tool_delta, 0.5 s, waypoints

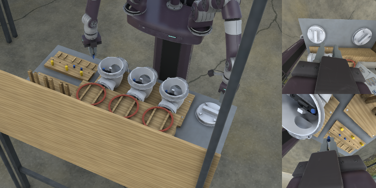R -226 1368 1475, 0 100 0, -93 0 -36, 11. L 425 1277 1088, 0 100 0, -55 0 -83, 30. Base. Camera 1559, 2 76 65, 100 -3 0

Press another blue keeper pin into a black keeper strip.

R583430454501499500489 L500500500 B500500500
